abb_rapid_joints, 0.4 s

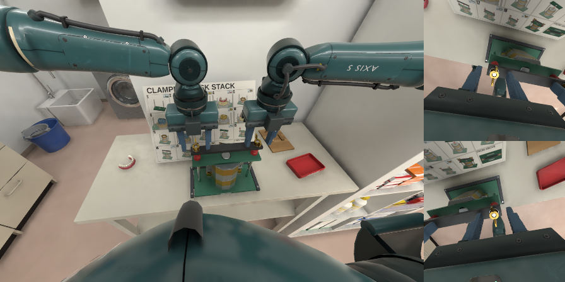R joints 111 49 -102 120 -76 87 -110, 380 -176 206, 1 0 -100, -1 -100 0, 52. L joints 114 15 -104 103 112 -79 82, 384 0 208, -1 1 -100, -1 -100 -1, 54. Torso joints 422. Base. Head -7 46. Camera 109 -10 502, 69 -9 -72, -12 -99 0
T_ROB_R: MoveAbsJ [111.5,49.0,-101.5,120.3,-76.1,87.0,-110.0], vmax, fine, tool0;
T_ROB_R: g_MoveTo 51.8;
T_ROB_L: MoveAbsJ [114.3,14.8,-103.8,102.7,112.0,-78.9,82.1], vmax, fine, tool0;
T_ROB_L: g_MoveTo 53.7;
Set_torso [422.3];
Set_base [0.0,0.0,0.0];
Set_head [-7.1,45.7];

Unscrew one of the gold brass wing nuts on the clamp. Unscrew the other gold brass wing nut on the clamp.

T_ROB_R: MoveAbsJ [112.1,51.1,-101.2,121.7,-75.6,87.8,-110.5], vmax, fine, tool0;
T_ROB_R: g_MoveTo 53.9;
T_ROB_L: MoveAbsJ [114.3,16.4,-103.8,102.3,112.0,-79.7,80.3], vmax, fine, tool0;
T_ROB_L: g_MoveTo 53.9;
Set_base [-0.1,0.0,0.0];
Set_head [-6.9,45.6];
